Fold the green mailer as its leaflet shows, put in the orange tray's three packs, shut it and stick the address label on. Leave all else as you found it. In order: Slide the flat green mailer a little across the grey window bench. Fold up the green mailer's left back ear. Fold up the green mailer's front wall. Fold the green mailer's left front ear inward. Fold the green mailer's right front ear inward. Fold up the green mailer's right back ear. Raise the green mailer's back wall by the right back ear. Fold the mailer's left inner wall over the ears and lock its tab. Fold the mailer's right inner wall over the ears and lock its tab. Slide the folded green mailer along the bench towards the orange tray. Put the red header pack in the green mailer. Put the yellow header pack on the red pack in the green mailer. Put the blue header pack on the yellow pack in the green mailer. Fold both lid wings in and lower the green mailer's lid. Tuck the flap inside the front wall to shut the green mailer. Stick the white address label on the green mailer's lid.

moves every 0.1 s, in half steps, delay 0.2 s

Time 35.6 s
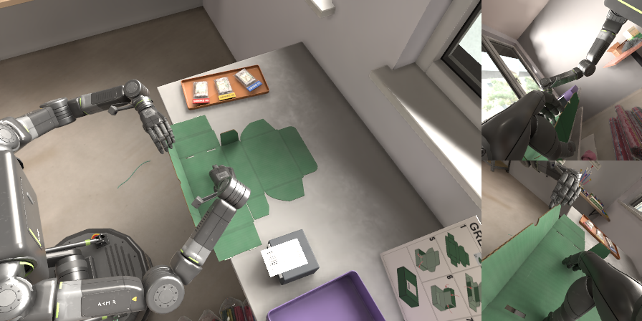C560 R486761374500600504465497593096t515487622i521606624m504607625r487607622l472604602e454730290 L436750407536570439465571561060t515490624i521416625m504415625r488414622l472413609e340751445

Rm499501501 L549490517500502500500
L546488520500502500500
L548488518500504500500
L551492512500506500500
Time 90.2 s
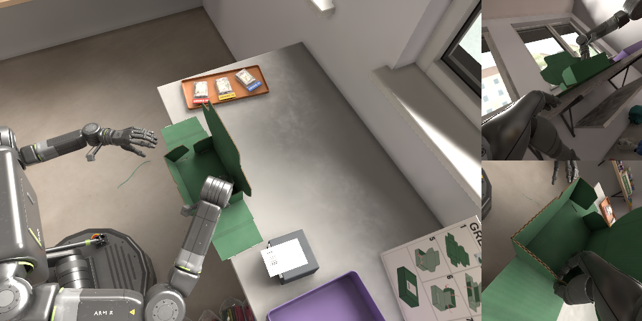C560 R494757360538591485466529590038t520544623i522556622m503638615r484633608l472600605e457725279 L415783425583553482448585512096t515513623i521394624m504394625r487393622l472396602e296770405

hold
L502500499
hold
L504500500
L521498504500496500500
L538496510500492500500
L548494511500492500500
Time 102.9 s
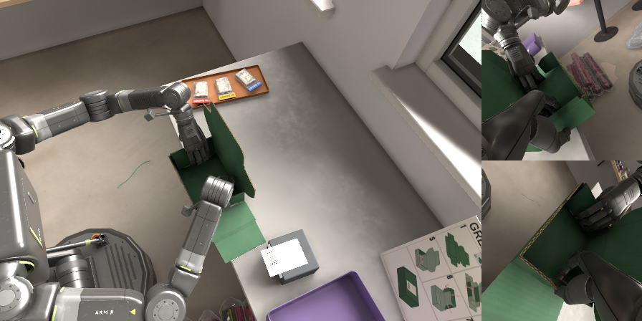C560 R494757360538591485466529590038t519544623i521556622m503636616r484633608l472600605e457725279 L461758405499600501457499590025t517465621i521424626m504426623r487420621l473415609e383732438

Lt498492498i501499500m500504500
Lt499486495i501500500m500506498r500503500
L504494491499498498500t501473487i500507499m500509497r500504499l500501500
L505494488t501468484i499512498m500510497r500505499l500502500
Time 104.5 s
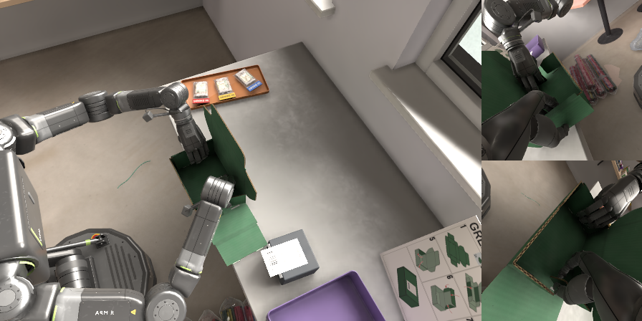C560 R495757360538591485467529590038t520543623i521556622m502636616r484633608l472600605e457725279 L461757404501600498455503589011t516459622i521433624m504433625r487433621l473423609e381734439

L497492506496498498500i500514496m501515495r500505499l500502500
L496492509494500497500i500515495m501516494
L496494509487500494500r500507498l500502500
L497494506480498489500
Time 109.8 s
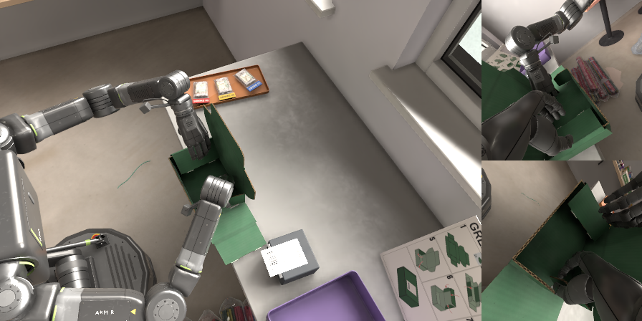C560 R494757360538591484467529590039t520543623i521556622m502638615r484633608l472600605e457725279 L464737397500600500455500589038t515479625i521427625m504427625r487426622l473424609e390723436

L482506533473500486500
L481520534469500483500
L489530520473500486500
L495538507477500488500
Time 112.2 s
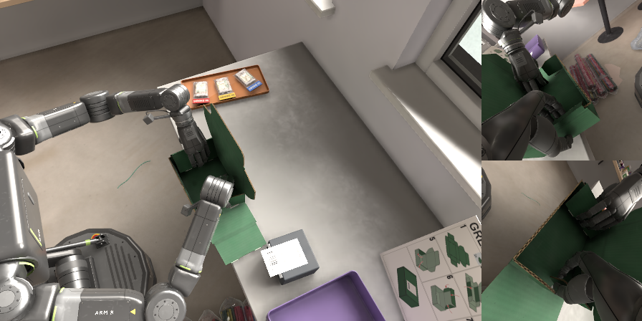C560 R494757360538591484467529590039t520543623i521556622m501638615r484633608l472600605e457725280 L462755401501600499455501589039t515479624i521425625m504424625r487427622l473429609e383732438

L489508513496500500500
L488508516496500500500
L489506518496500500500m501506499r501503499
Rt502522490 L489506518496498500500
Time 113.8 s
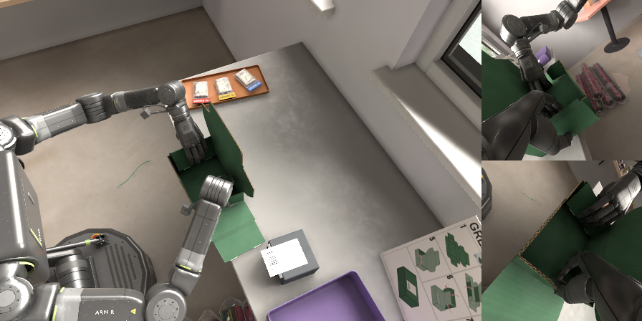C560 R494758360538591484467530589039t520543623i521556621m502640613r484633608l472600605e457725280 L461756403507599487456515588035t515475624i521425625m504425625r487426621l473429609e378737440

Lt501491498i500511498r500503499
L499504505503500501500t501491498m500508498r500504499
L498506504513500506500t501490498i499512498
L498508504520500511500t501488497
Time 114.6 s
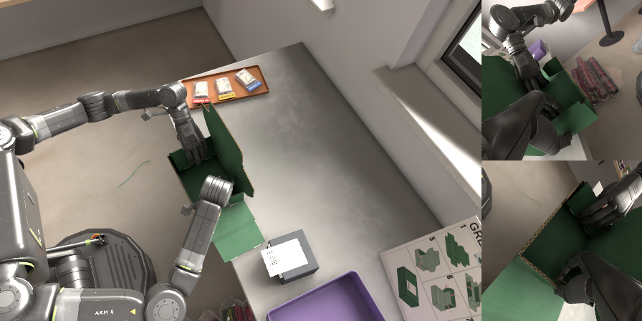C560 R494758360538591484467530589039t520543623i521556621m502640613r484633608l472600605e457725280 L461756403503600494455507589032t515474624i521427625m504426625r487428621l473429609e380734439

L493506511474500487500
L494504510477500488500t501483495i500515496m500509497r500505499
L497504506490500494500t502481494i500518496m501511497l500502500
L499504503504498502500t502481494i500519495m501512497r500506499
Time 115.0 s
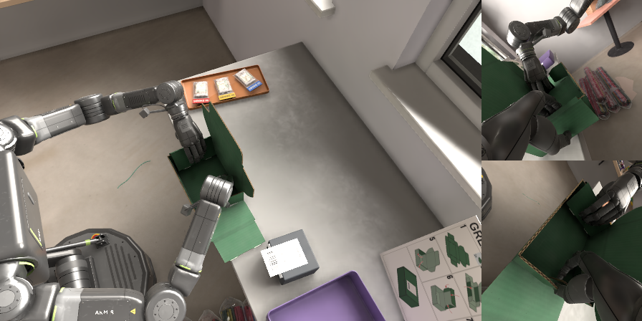C560 R494758360538591484466530589039t520543623i521556621m502640614r484633608l472600605e457725280 L460756404511597478456525587030t515472623i520426625m504426625r488427622l473429609e376739440

L500502500517498509500
L500504500521500513500t502479494i499520495r500506499
L500504500515500510500t502478493m500512497r500506499
Lt502476492r500506499
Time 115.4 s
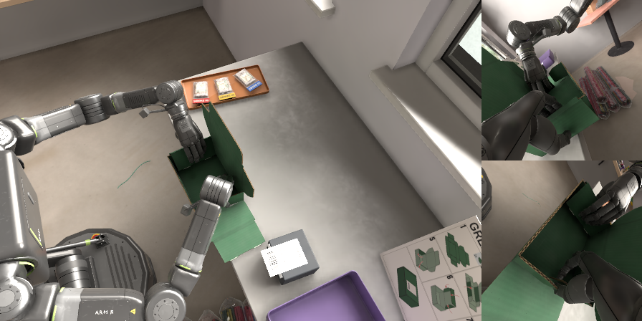C560 R494758360538591484466530589039t520543623i521556621m502640614r484633608l472600605e457725280 L460756404509598483456519588029t515472623i521428625m504428625r488429622l473431609e376739440

Lt503473490i500518495m500510497
hold
Lt503471489i500519495m500510497
L498508504507498505500
L500508500518498511500t503470487i500520494m500511496r501506499
L500510500518500511500t503469487i500521494
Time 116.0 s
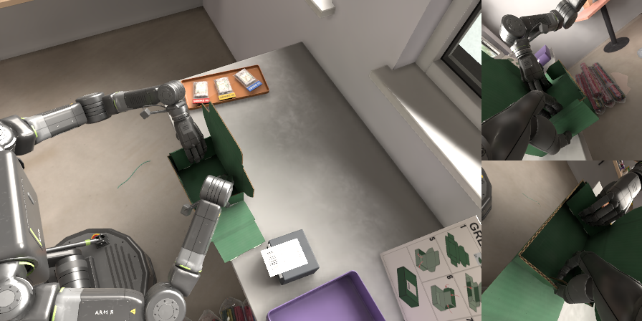C560 R494758360538591484466530589039t520543623i521556621m502640614r484633608l472600605e457725280 L461756404507599487456515588028t515472624i521429625m504429624r487430621l473431609e378737440

L499510503506500503500t504467486
L497510506492498498500e485506506
L496508509482498492500t503465485i499519494
L494508510478498490500
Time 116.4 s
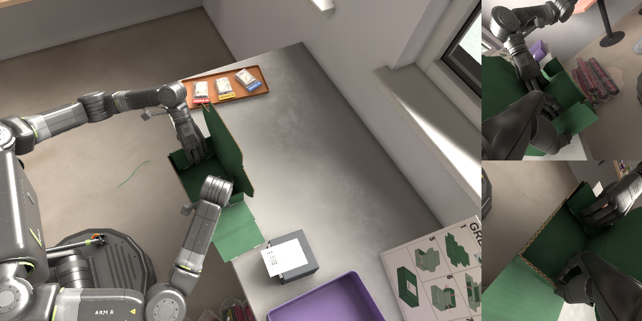C560 R494758360538591484467530589039t520543623i521556621m502640614r484633608l472600605e457725280 L461756403504600494455507589028t515473624i521431625m504430623r488432621l473431609e380735439

L495506507474500487500
L497504506482500492500t503468486i499522493r500507498
L499504503495498499500
Rt503522490 L502504499510498506500t504471488m501513496r500509497
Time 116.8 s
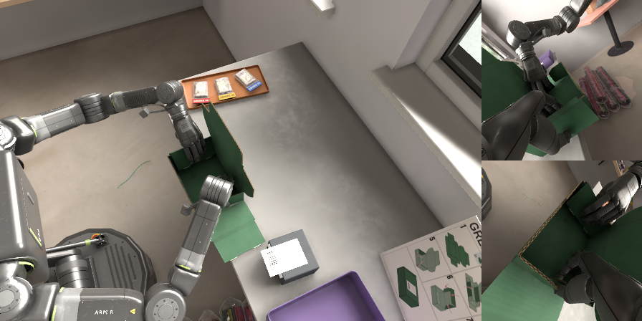C560 R494758360538591484466530589039t520544623i521556621m502640614r484633608l472600605e456725280 L460756404511597479456524587027t515471623i521429625m503429624r488430622l473431609e375739440

L502504496520500511500
Rt502522490 L502504496519500510500
L500504500510498506500
Lt503468487i499521494m501510497r500506499
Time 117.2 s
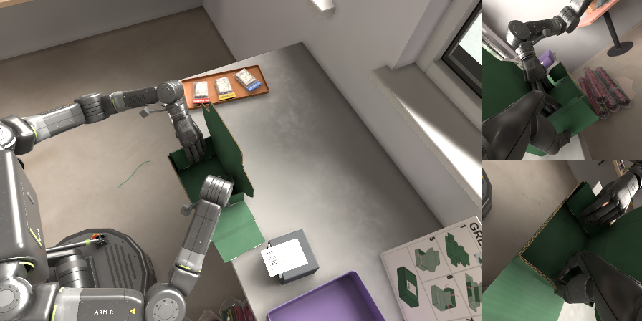C560 R494758360538591484467530589039t520544623i521556621m502639614r484633608l472600605e456725280 L460756404509598483456519588026t515471623i521429625m504429624r488431621l473431609e376737440

Rm502494504
hold
L499506503504498502500
L500508500511498507500
L502510499520498511500
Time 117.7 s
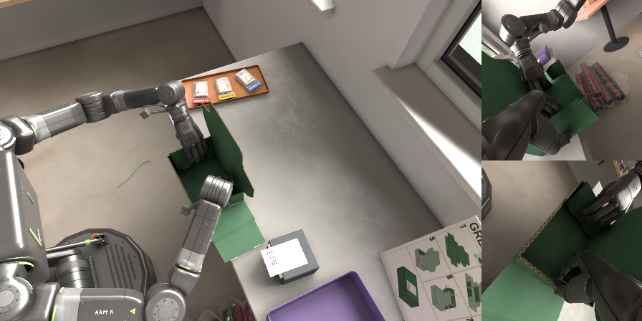C560 R494758360538591484466530589039t520544624i521556621m502639614r484633608l472600605e456725280 L461756404507599487456515588026t515472624i521430625m504430624r487431621l473431609e378736440

L500510500513500506500
L498510504498500501500t503466485i500519494
L495510507485498495500
L496508509479498491500
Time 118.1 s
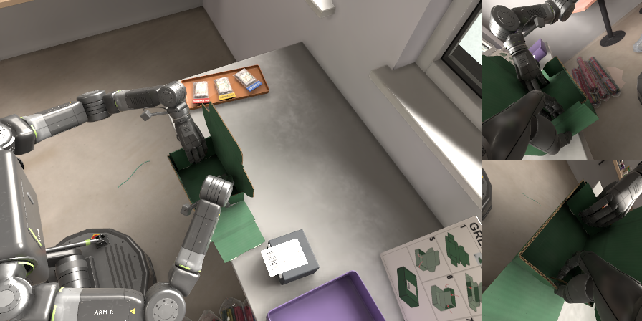C560 R494758360538591484467530589039t520544624i521556621m502640614r484633608l472600605e456725280 L461756403504600495455507589027t515473624i521432625m505431623r487433621l473431609e380734440

L495506507475500489500
L497506506477500488500
L498504504490500494500t503469487r501508498
L500504500504498502500i499522493m500511496
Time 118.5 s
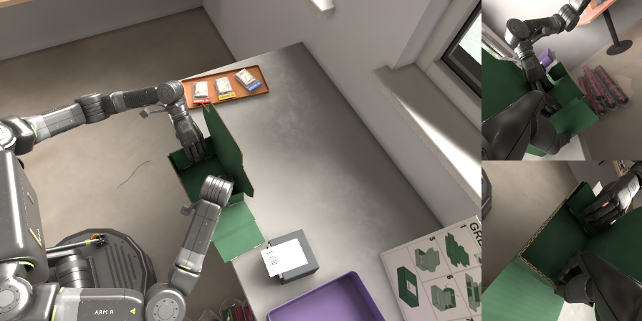C560 R494758360538591484466530589039t520544624i521556621m502639614r484633608l472600605e457725280 L460756404510598480456522587026t515471623i521430625m505430624r487431622l473431609e376738440

L501502495515498510500
L501502495520500511500
L501504497517500509500
hold
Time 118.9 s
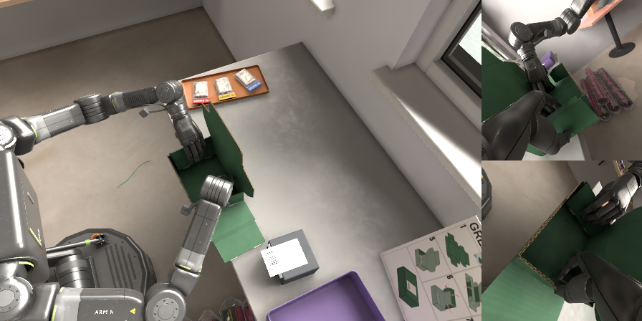C560 R494758360538591484466530589039t520544624i521556621m502639614r484633608l472600605e456725280 L460756404510598481456522587026t515470623i521430625m504430625r488431622l473431609e376738440

hold
L500508500511500507500
L501508497519500512500
L500508500511498507500
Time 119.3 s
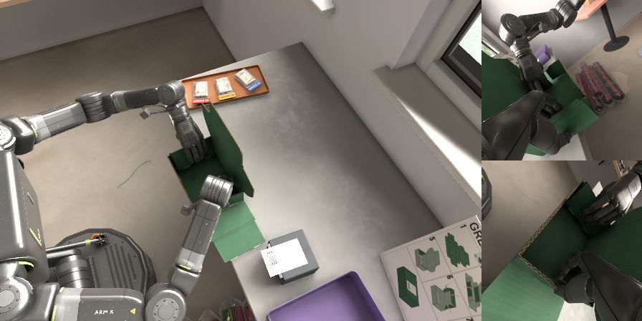C560 R494758360538591484466530589039t520544624i521556621m502639614r484633608l472600605e456725280 L461756404507599488455514588026t515471623i521431625m504431624r488432622l473431609e378736440

L498510504498498501500t503467486i499518494m500508498r500505499
L495508507487500494500
L495508507478500490500
L495506507474498487500
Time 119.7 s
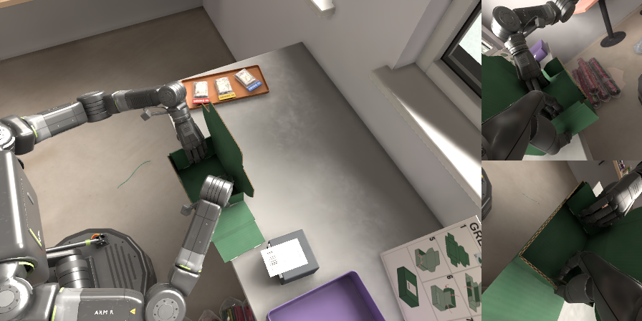C560 R494758360538591484466530589039t520544624i521556621m502639614r484633608l472600605e456725280 L461756403504600493455509589026t515473624i521432625m504432623r488434621l473431609e379735440

L497506506475498489500
L499504503488500495500i499520493m500509497r501508497
L501502497504500502500t504470488i499521493m500510496e501492506
L501502495517498509500
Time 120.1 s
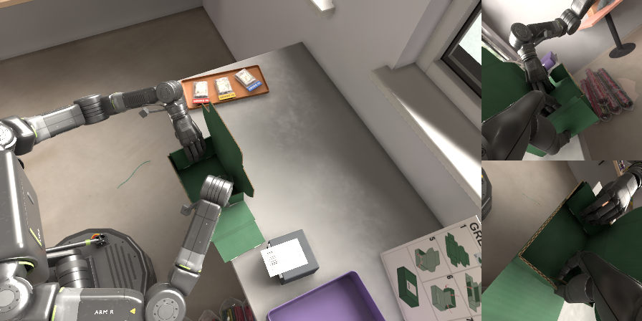C560 R494758360538591484466530589039t520544624i521556621m502639614r484633608l472600605e456725280 L460756404512596477456526586025t515470623i521430625m504430625r487431622l473431609e374740440

L501502495520498511500
L502504496514500508500
L500504500506500503500t504469487r500506498
hold
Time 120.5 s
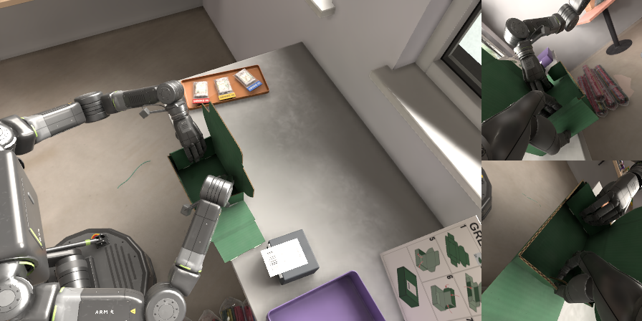C560 R494758360538591484466529589039t520544624i521556621m502639614r484633608l472600605e457725280 L460756404508599485455517588025t515471623i521431625m504431624r488432621l473431609e377737441

hold
L498506501502498503500
L498510501505498504500
L497512499506498503500
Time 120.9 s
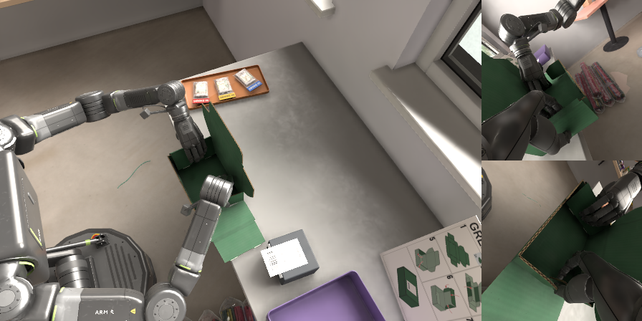C560 R494758360538591484466530589039t520544624i521556621m502639614r484633608l472600605e457725280 L460756404507599488456514589025t515471623i521432625m504431624r487433621l473431609e378736441

L496514500507498505500
L497516502507498505500
L495518503506498506500
hold
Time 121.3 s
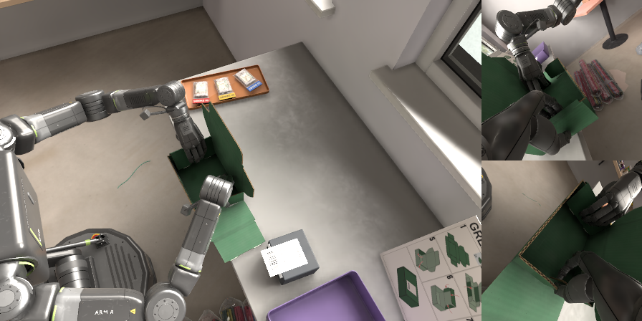C560 R494758360538591484466530589039t520544624i521556621m502639614r484633608l472600605e457725280 L460756404506599491455510589025t515471623i520432624m504432623r487433621l473431609e378735441

L494518506
L494518506501500502500i500518494m501508498
L492518507499500503500
L493518508499498503500
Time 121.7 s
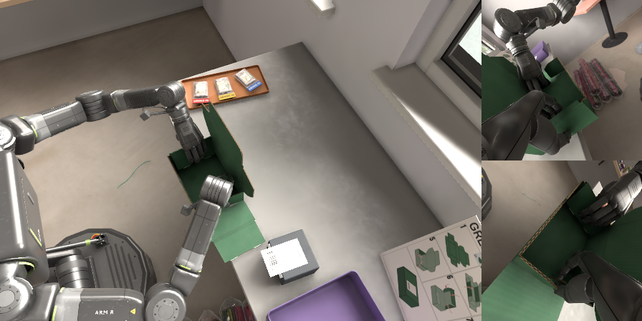C560 R494758360538591484466530589039t520544624i521556621m502639614r484633608l472600605e457725280 L460756404505600492455510589025t515471623i520432624m504431623r487433621l473431609e378735441

L493516508499498503500
L492516507
hold
hold
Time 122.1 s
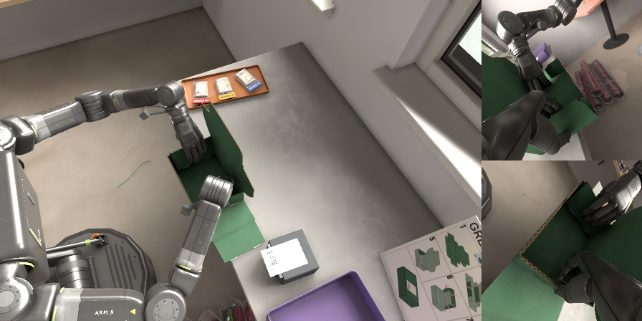C560 R494758360538591484466530589039t520544624i521556621m502640614r484633608l472600605e457725280 L460756404507599490455512588024t515470623i521431624m504431624r487432621l473431609e377736441

R501522495490498499500 L493512504500500504500
R503520494488498500500 L495506503499500503500
R503518494488498500500 L497502502498500501500
R503518494487498498500t502522490 L496498500497500499500
R504516495486498496500 L496498500
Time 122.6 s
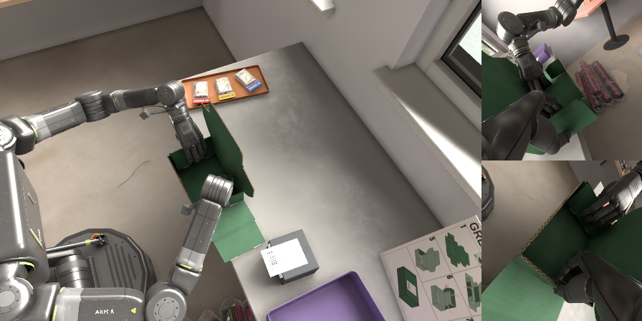C560 R494757360538591483465531589039t520544624i522556622m501640613r484633608l472600605e457724280 L460756404506599489455513588024t515470623i521431624m504431624r487432621l473431609e377736441

R504516495485498497500 Lt504466485i499523493m500512497l500502500
Rt500521490 Ll500504500
hold
Rt499521490
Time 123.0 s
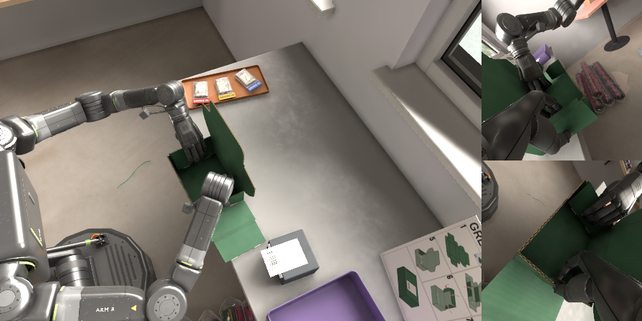C560 R494757360539590481464534587040t521544624i522557622m500641612r484633608l472600605e457723281 L460756404507599488455514588024t515470623i520432624m504431624r487432621l473431609e377736441

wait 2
Lt502482494i500512497m500506498r500503499
Lt500499500i500501500m500501500r500500501
Lt500501500i500499500m500499500r500499500l500499500
Lt500501500i500499500m500499500r500498500l500498500
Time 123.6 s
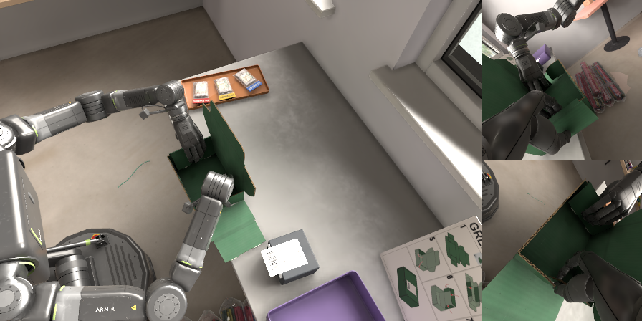C560 R494757360539590481464534587040t520544624i522557622m500641612r484633608l472600605e457723282 L460756404507599488455514588025t515471623i520431625m504431624r487432621l473434609e377736441

Lt500501500i500499500m500498500r500498499l500497500
Lt500502500i500499500m500498500r500498500l500496500
Lt500503500i500497500m500497500r500496500l500496500
Lm500497500r500497500
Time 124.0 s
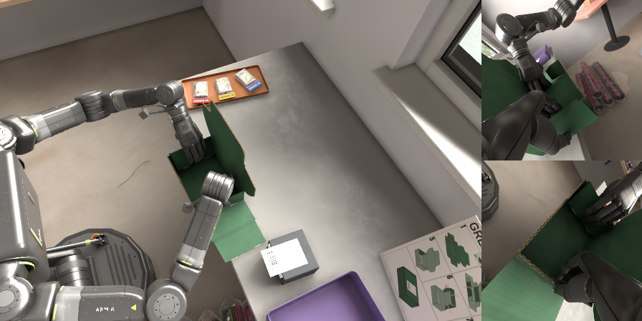C560 R494757360539590481464534587040t520544624i522557622m500641612r484633608l472600605e457723282 L460755404507599488455514588030t514473624i520428625m503428625r487429621l473432609e377736441

Li500498499r500499500
Lm501499499r500501500
L499490498496500498500
L496472498488498495500i500501500r500502500
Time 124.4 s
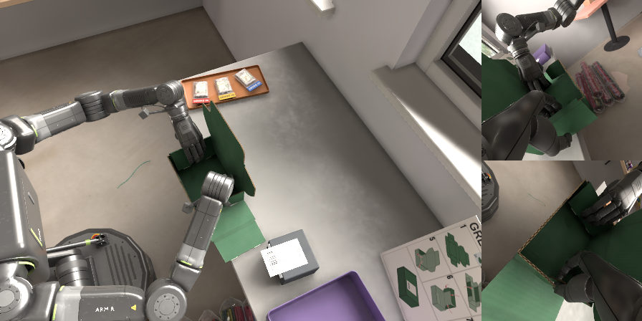C560 R494757360539590481464534587040t520544624i522557622m500641612r484633608l472600605e457723282 L460756404507599488455514588036t514476624i520425625m503425625r487426621l473429609e377736441

L492456498487496494500i500502500m500501500
L486450496490490494500
L480448489497482499500m499502501
L473448481505470504500t501503501i501500501m500500501r501499500l499496500
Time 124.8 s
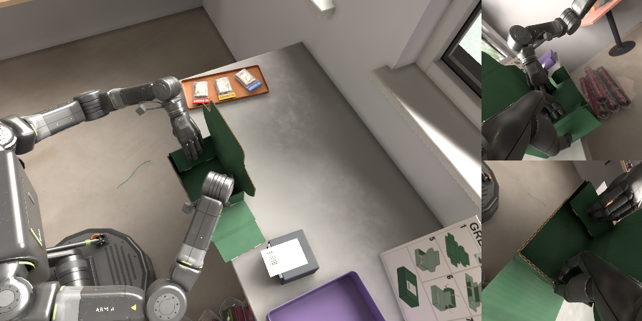C560 R494757360539590481464534587040t520544624i522557622m500641612r484633608l472600605e457723282 L459749403510598481453521586036t514476624i520425624m504425624r487428621l473429609e375736442

L468456472508460507500t501498500m500499501r500501500l499498500
L466476465506450506500t501502500i501501500m500501500r500498500l500496500
L465492460501446502500i500502500m500502500l500498500
L465498460500444500500
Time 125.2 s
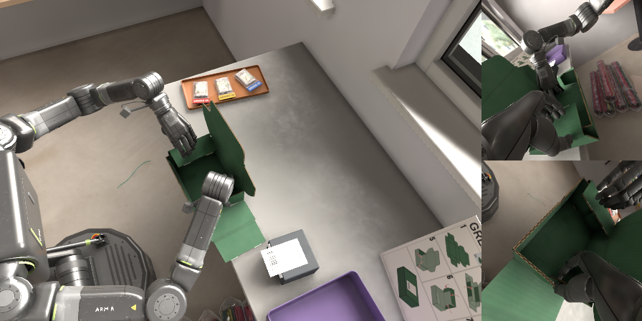C560 R494757360539590481464534587040t520544624i522557622m500641612r484633608l472600605e457723282 L453740399512598487434517573038t514478624i521425625m504425625r487428621l472426609e370734446

L470506464500450500500t500501500
L480522470498458501500
L490536478498470501500
L497546488499482503500
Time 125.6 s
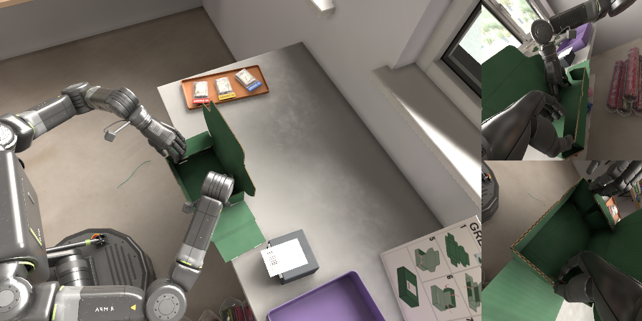C560 R494757360539590481464534587040t520544624i522557622m500641612r484633608l472600605e457723282 L446740392516598493412518544038t515480624i521427625m504427625r487426621l473424609e365735449

L505546497500492504500i500502500
L515532505m500505501
L519520512m500504501
L522510515r500500501
